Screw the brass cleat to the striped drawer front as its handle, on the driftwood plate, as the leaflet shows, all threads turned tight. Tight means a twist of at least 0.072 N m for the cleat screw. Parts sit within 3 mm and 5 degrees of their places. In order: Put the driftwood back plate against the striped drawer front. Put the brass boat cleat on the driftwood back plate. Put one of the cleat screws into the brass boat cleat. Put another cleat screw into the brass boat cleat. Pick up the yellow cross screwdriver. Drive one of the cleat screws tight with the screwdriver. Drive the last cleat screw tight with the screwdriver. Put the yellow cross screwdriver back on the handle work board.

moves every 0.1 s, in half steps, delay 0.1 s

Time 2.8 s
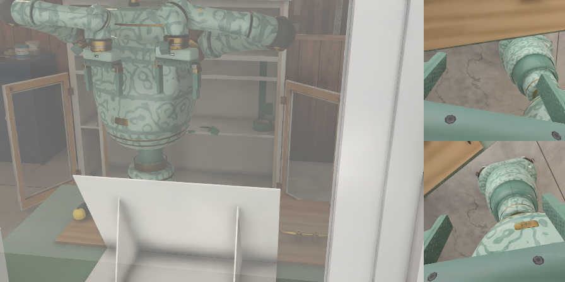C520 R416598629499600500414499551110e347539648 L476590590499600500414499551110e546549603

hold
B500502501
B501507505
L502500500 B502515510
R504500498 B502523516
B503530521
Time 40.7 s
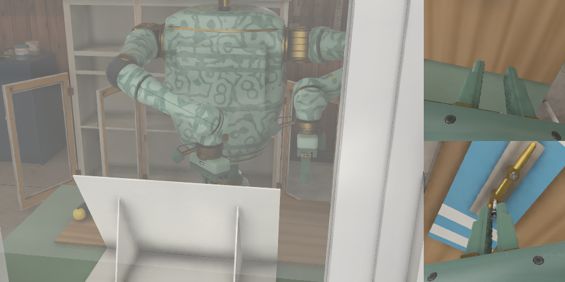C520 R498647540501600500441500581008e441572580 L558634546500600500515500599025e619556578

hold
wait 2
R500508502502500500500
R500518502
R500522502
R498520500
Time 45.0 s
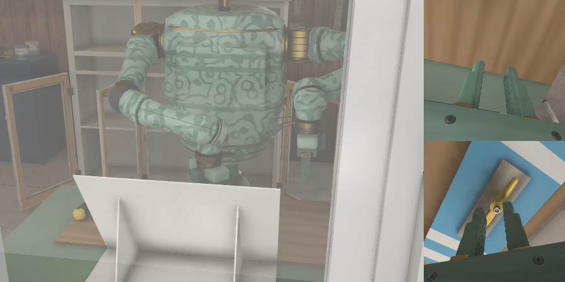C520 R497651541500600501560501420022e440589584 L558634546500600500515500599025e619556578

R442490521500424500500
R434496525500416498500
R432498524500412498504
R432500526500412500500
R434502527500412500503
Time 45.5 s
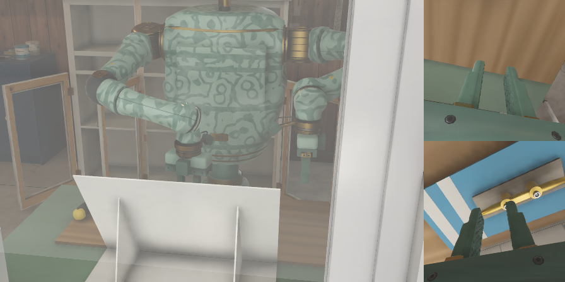C520 R481647547500600500598500481029e420581587 L558634546500600500515500599025e619556579

R434502527500412500500
R432500524500412500500
R432500524502412500500
R432500526502412500504
R434500527500412500500
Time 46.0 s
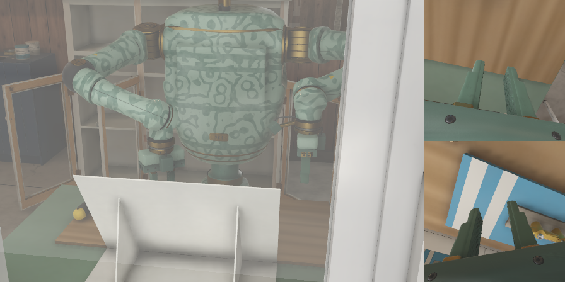C520 R465648553500600500586500551032e407576592 L558634546500600500515500599025e619556579

R434500525500412500500
R432500524502412500500e453482538
R432502526502412500505
R432502526500412500500
R432502526500412500500
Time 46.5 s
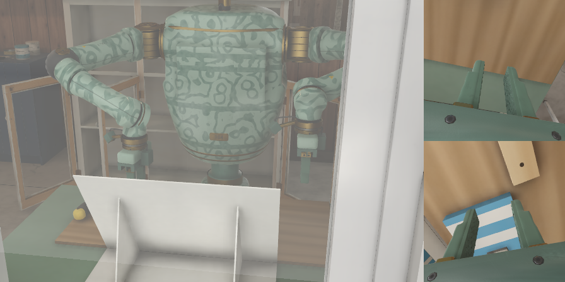C520 R447648559500600500523500597041e394570602 L558634546500600500515500599025e619556579

R432500524500412500500
R434500527502412500505
R434500527502412502500
R432500524500412502500
R432500526502412500500
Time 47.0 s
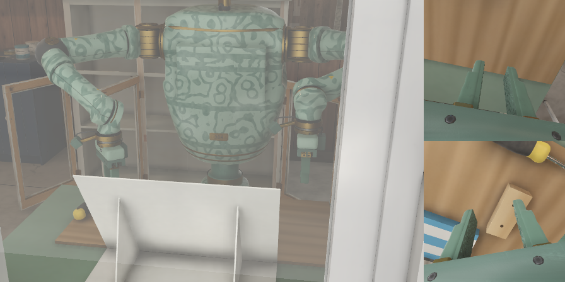C520 R430649566500600500445500584046e384565614 L558634546500600500515500599025e619556578

R434502527502414500504
R438502523500418500500
R450508520500434502500
R469520513502458502500
R483524507502480502500
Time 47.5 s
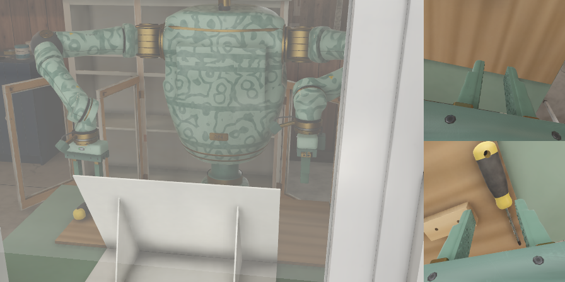C520 R413650572501600500403501526050e377562625 L558634546500600500515500599025e619556578

R494514501500492500500
hold
hold
hold
hold
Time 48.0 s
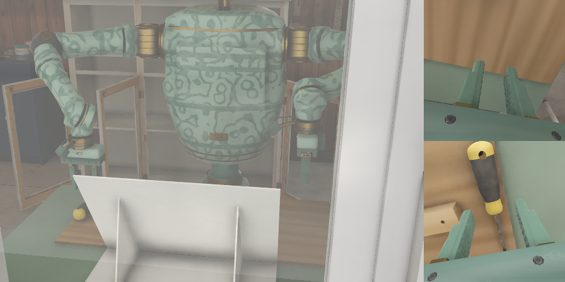C520 R411653573500600500401500516050e377563626 L558634546500600500515500599025e619556578

R502498500
hold
R502500500
hold
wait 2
R502520494500502502500
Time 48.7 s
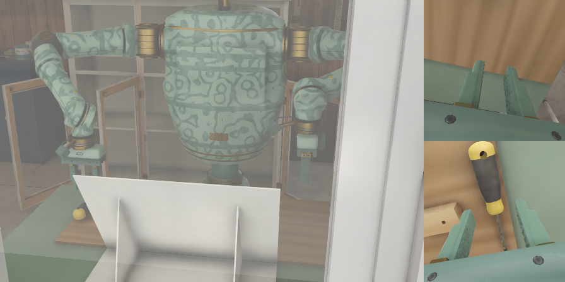C520 R412653573500600500401500516050e377563625 L558634546500600500515500599025e619556578

R503540486500504502500
R503548488
R501544494500502500500
R500540500
R502534502
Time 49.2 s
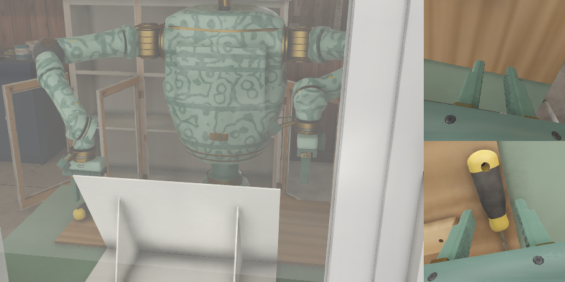C520 R412662570499600500402499518050e380567621 L558634546500600500515500599025e619556578

R502520502
hold
hold
R500498502500500500460
R500498500500500500460
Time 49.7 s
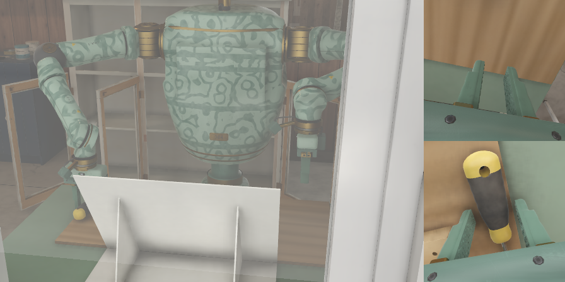C520 R412667571499600500402499518050e381570619 L558634546500600500515500599025e619556578

R500500500500500500468
hold
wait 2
R500476500 L480488496502482504503
R500448500 L460476493505462508506
R504420496498498498500 L439462491511440513500
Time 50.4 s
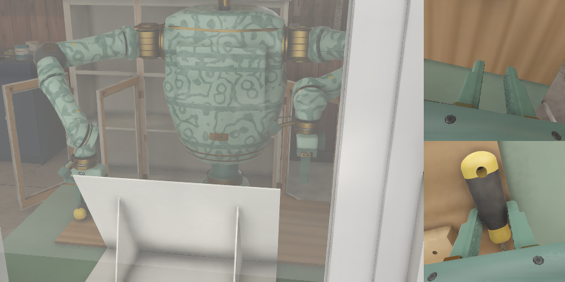C520 R412665570499600500402499518031e380569620 L557633546499600501510499600028e618555578

R515400493494492496500 L423454487517424515504
R540394479487480493500 L411448485521416516500
R565404467477466488500 L409446484525412516504
R588422455467454485500e502476498 L409446484527412514500e446464477
R605436447459448483500e507484487 L409444482531412511504
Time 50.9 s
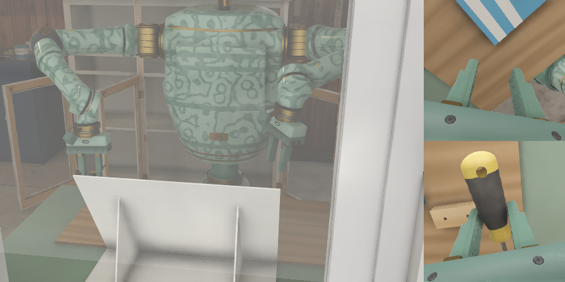C520 R420642567505599490400506504031e377559625 L536621543482598511447481583039e607549571

R613446445455446486500 L409444484535414509500
R615448445451446488500 L409444484537416509505e450494480
R615448445447446491500 L409444484542418507500e452518476
R615446445444448495500 L411446485546420504504
R609448449444454499500 L409446482550420502500
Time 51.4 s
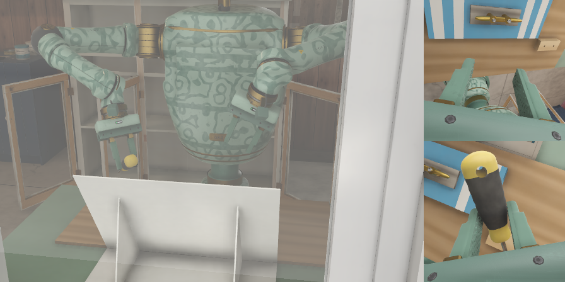C520 R448627552527587459411506454031e381557619 L512606538463590521409460512048e593544566

R596452456448462500500 L407444482550424500503
R573464468460472501500 L408456490550430500500
R552474480472480502500 L410472496548438498500e454600476
R527486488484490501500 L429500504532460499500e468610479
L458524502516478499500e477574490
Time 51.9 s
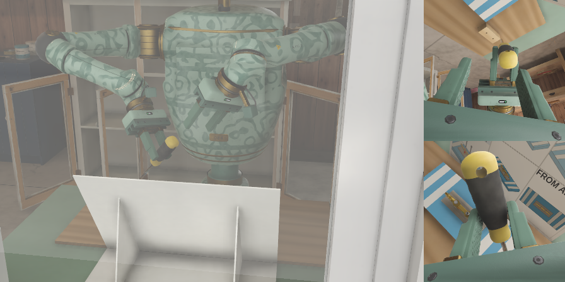C520 R470616542542567439430481431031e386560610 L488594536447579531425473439055e576549561

L477520508
L492508505500498502500
hold
hold
hold
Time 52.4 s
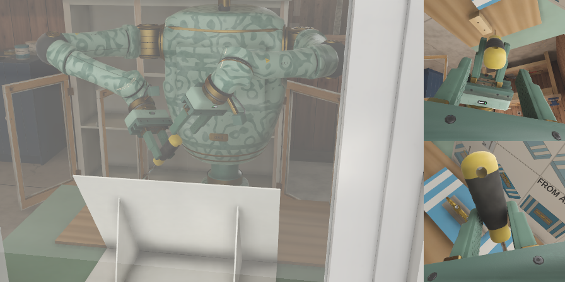C520 R471616541543565438431480431031e387561610 L482597536444576531432478430055e573559560

hold
hold
R500500502
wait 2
R500498502
hold
L498506504
L489522507e494526499
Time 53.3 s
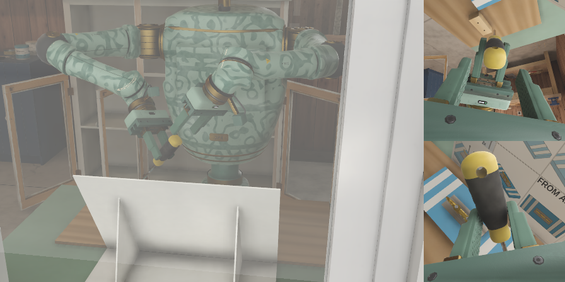C520 R470616541543565438431480431031e386561610 L482597536444576531432478430055e573559560

L481534512500498500500e490538499
L477538514
L475536516
L473536516
L475532514
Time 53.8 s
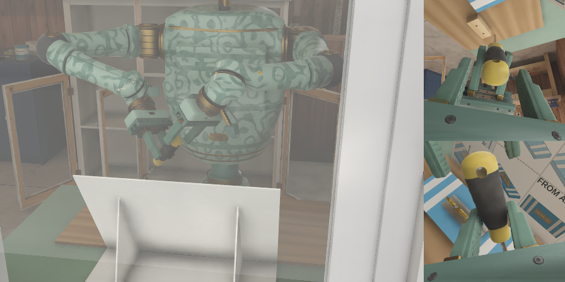C520 R470616541543565438431480431031e386561610 L477605539443576531432478430055e570566560

L479530512
L483520511
hold
L498502502
hold
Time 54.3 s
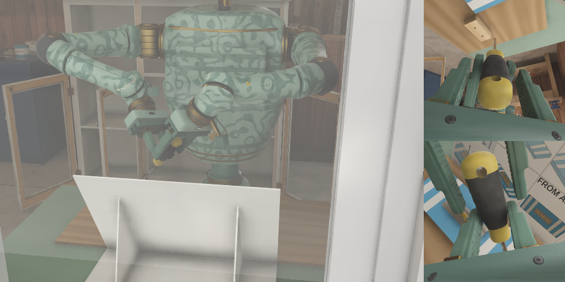C520 R470616541543565438431480431031e387561610 L472612541443576531432478430055e566569560

L502498502500500502460
L502498502500500500460
L500498500500500500460
L500500500500500500490
L502500502500500500490
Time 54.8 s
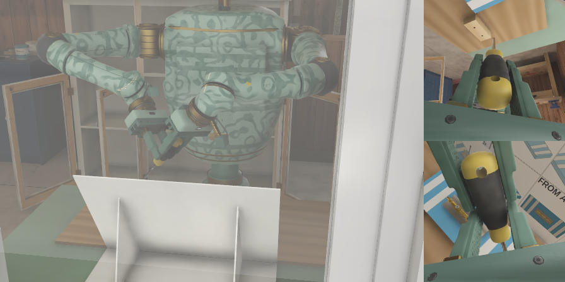C520 R471616542543565438431480431031e387561610 L472612541443576531433478430033e567570560

L502500502500500500490
hold
hold
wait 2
R500498500500500500529
hold
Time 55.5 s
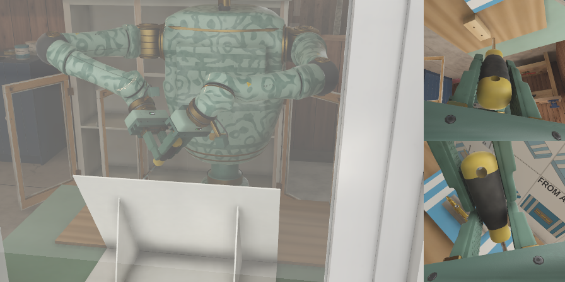C520 R471616542543566438431480431031e387561610 L472612541443576531433478430033e567570560

R500498502
hold
R495490512
R484472527
R468452545
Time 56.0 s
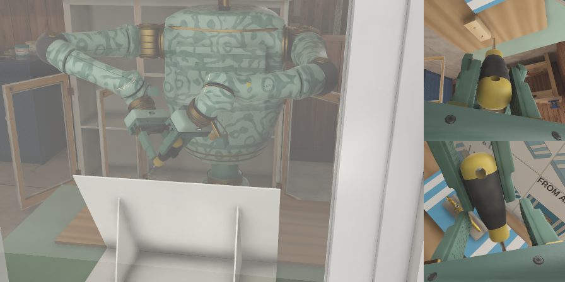C520 R470616542543566438431480431060e386560610 L472612541443576531432478430033e567570560

R457434561
R457434563 L506494502495502492500
R468448549 L518488503488502481500
R481470531 L530480503479502464500
R493486513 L546474502470504447500
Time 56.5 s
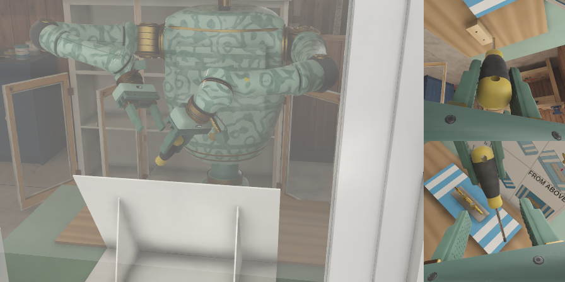C520 R461601556543565438431480431060e377553627 L473611542448581528431479431033e566566560

L554470503465506439500
L556470503463506437500
L544486504472504447500
L526512502485502469500
R500500500 L512526501493502487500
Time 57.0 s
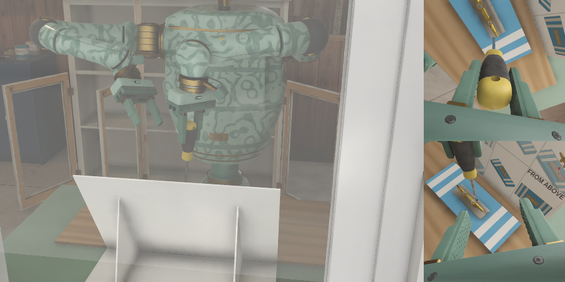C520 R460600557543565438431480431060e376553630 L486606543497600502422499438033e557544563

hold
hold
hold
hold
L500512500
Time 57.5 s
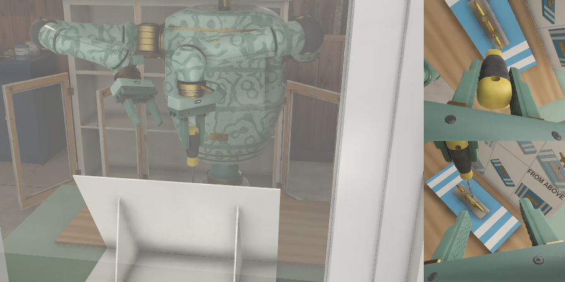C520 R460600557543565438431480431060e376553630 L487609543500600500421500438032e556545562

L502524498502498502500
L502526500
L502520500
L500516502
L500514502498504500500
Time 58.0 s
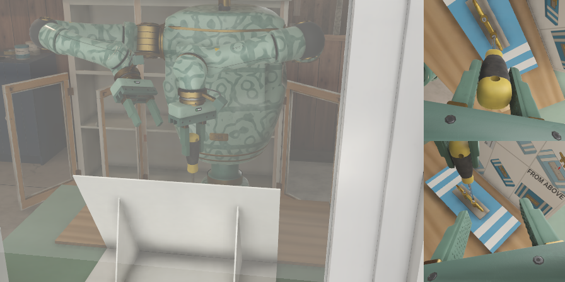C520 R460600557543565438431480431060e376553630 L487614542499600501422500437032e557548562

L500508502498528500500
L500504500500556500500
L500504500500584500500
L500502502500604500500
L500502502500612500500
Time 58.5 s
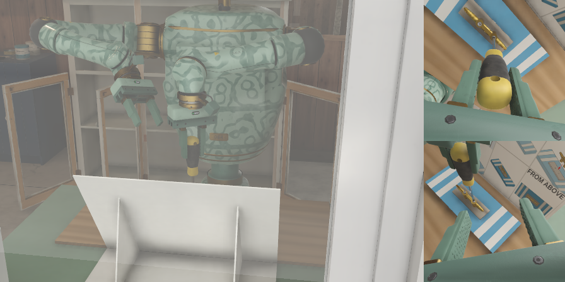C520 R460600557543565438431480431060e376553630 L487616542499600500405499470032e557552561

L500502502500614500500
L502502502500616500500
L502502502500616500500
L502502502500614500500
L502502502500614500500
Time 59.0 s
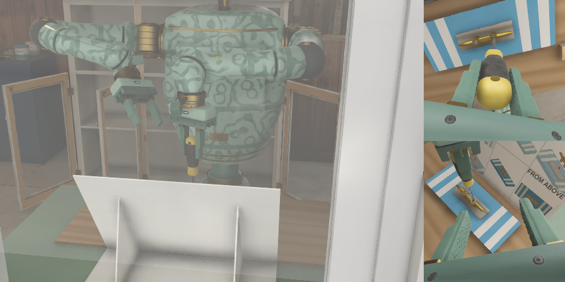C520 R460600557543565438431480431060e376553630 L487616543499600500426499567032e558561560

L504504502500616500500
L504504502500616500500
L504504500500614500500e496544504
L502504500500614498500
L502504500500614498500
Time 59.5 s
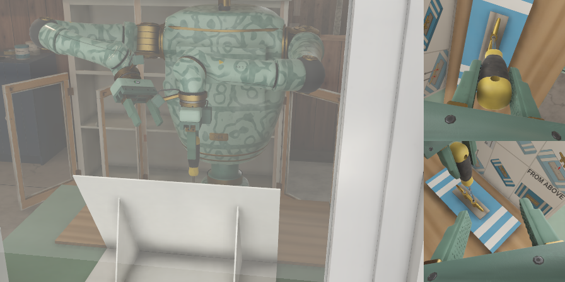C520 R460600557543565438431480431060e376553630 L487616543499600500520500598032e558570561

L504504500500616500500
L504504498500616500500
L502504498500616500500e489540509
L502504498498614500500
L502504500498614500500
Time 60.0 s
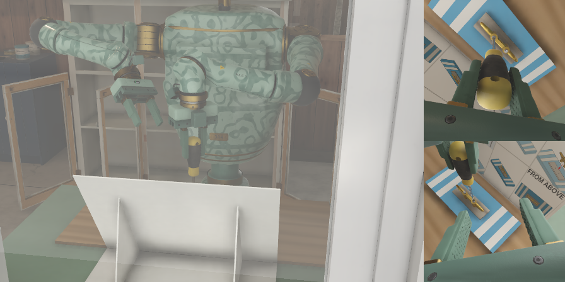C520 R460600557543565438431480431060e376553630 L488616543499600501595501532032e556578562

L500504498498616500500e493522507
L500504498498616500500e496506502
L500504498500616500500e500506502
L500504498500616500500e500506502
L500504500500614500500e500506502
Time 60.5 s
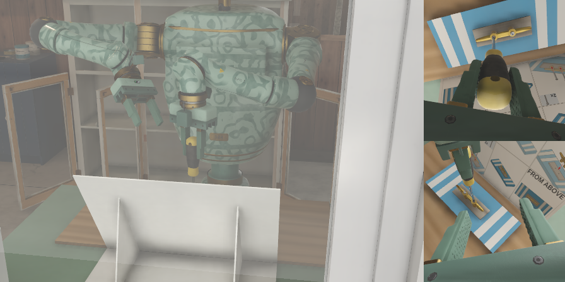C520 R460600557543565438431480431060e376553630 L488616542499600501568501427033e554582563

L500504500500614502500e502504500
L498504500500614502500
L498504500500616500500
L498504502500616500500
L500504502500610502500
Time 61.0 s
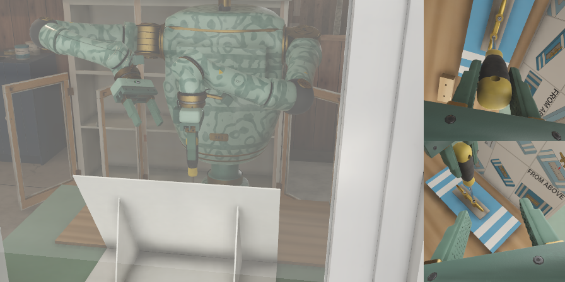C520 R460600557543565438431480431060e376553630 L487616542500600500481500402032e553584564

L500504502500586502500e482540519
L500504502500554502500
L498504502500526500500
L500504500
L500504500502502502500
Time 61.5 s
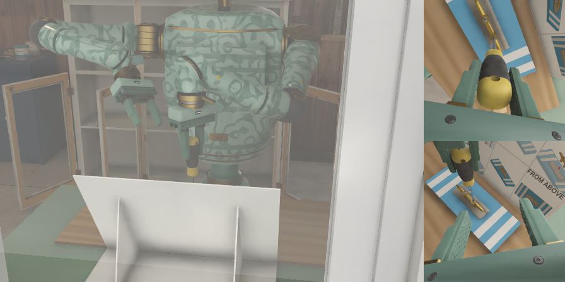C520 R460600557543565438431480431060e376553630 L487616543500600500426500433033e549590567

hold
hold
L500498502500488502500
L502492502500470502500
L502488500500436500500
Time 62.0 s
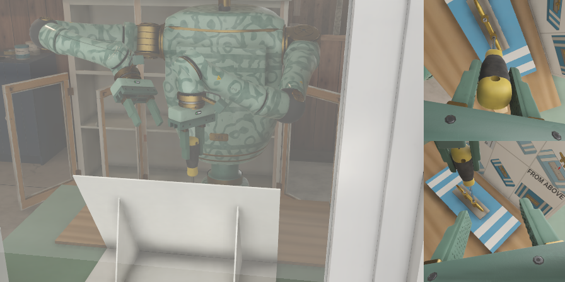C520 R460600557543565438431480431060e376553630 L487616542500600500427500432033e549591567

L502488500500406500500
L502494500500390502500
L502496500500386502500
L502498502502386500500
L502498502502388500500
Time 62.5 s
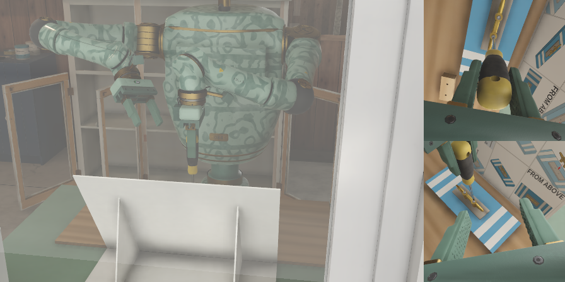C520 R460600557543565438431480431060e376553630 L488614542499600500501500400033e554582563

L502498502500386500500
L502498502500386500500e513470493
L502498502500386500500
L502498502500388500500
L502498502500386500500e506476497
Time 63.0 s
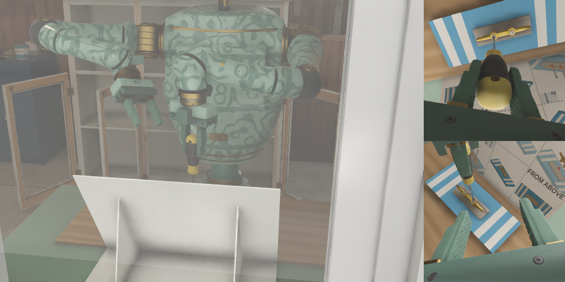C520 R460600557543565438431480431060e376553630 L488614543499600501587501450033e557573561

L502498504500386500500
L500498504500386500500
L500498502500386500500
L498498502502386500500
L498498502502386500500
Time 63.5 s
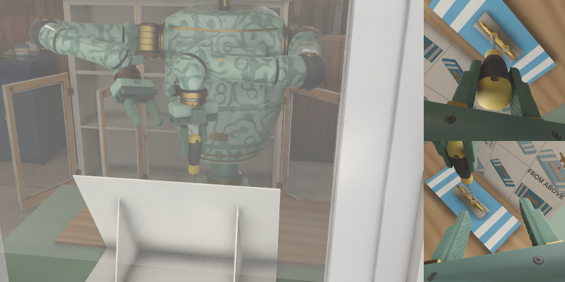C520 R460600557543565438431480431060e376553630 L488614543499600500581501558033e559563560

L500498502500386500500
L500498500500386500500
L500498500500386500500
L498498500500386500500
L498498500500386500500
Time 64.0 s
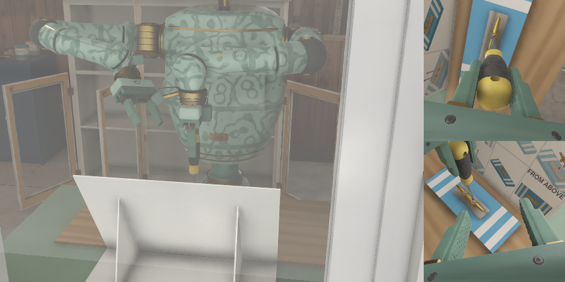C520 R460600557543565438431480431060e376553630 L488614543499600500501500600033e558556560

L500496500500386500500
L500498500500386500500
L500498500502386500500
L500498500500386500500
L500498500500386500500
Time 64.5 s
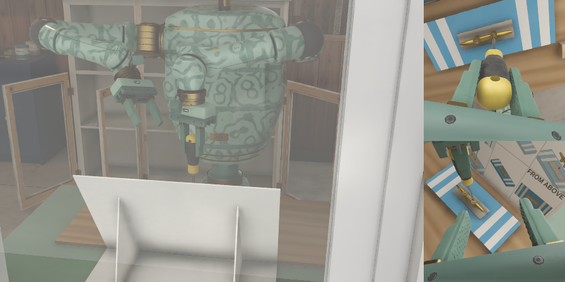C520 R460600557543565438431480431060e376553630 L487614543499600500414499551033e556547562

L500498500500386500500
L502496500500388500500
L502496500500388500500
L502498498500394500500
L502498500500432500500
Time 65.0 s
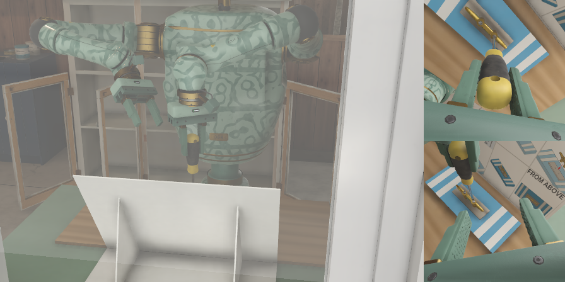C520 R460600557543565438431480431060e376553630 L487614543499600501412500452033e553537565

L500498500500474500500
hold
hold
L502502502
L502506502498502502500
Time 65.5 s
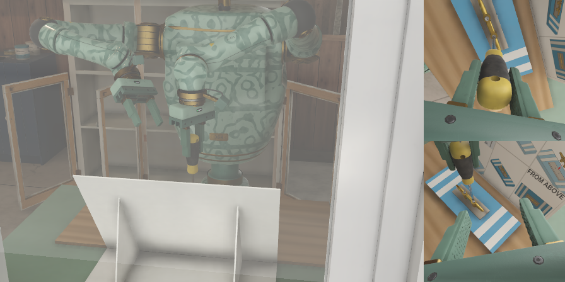C520 R460600557543565438431480431060e376553630 L487614542499600501431500427033e551535566

L502510502
L500510500498504500500
L500506500500526500500
L500504502500554500500
L500504502500584500500
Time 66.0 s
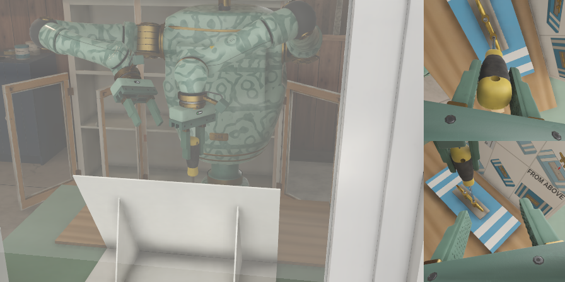C520 R460600557543565438431480431060e376553630 L487616542499600500426499433033e552537566

L500504502500606500500e513532487
L500504502500618500500
L502504502500620500500
L502504502500618500500
L502504502500618500500
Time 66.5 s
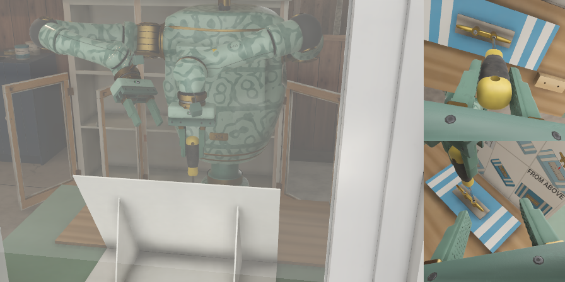C520 R460600557543565438431480431060e376553630 L487616543499600499402499519033e555544563

L502504502500618498500
L502504502500618498500
L504504500500618498500
L504504500500618500500
L504504500500618500500
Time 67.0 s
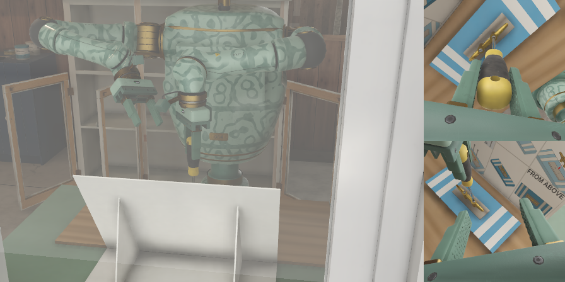C520 R460600557543565438431480431060e376553630 L487616543499600500469500595032e558555561

L504504500498618498500
L502504500498618498500
L502504498498618498500
L504504498498618498500
L504506498498618500500
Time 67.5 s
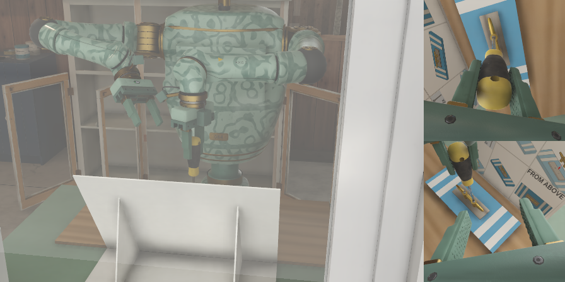C520 R460600557543565438431480431060e376553630 L488616543499600500569501573032e559564560

L502506498498618500500
L502506498498618500500
L500506496498618500500
L500506496498618500500
L500506498498620500500
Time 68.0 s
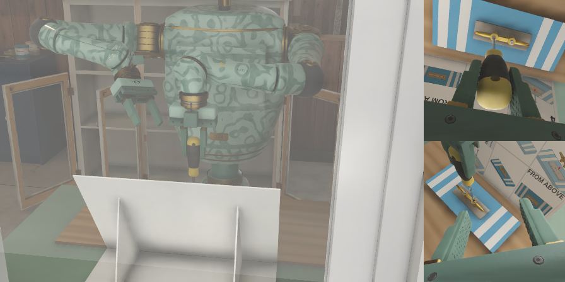C520 R460600557543565438431480431060e376553630 L488616543499600501597501475032e558572561

L500506498498620500500
L500506498498618500500
L500506500498618500500e487544511
L498506500498618502500
L498506500500618502500
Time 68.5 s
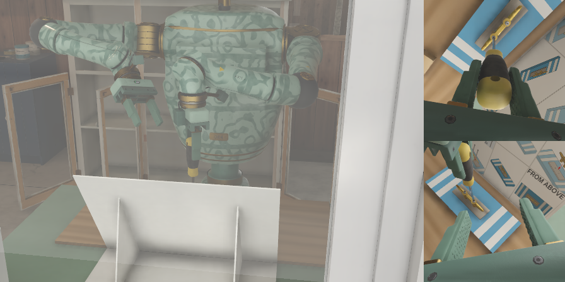C520 R460600557543565438431480431060e376553630 L488616543500600500524500403032e555581563

L498506500500618502500
L498506502500612502500e482542519
L500506502500586502500
L500504502500554502500
L500500502500516502500
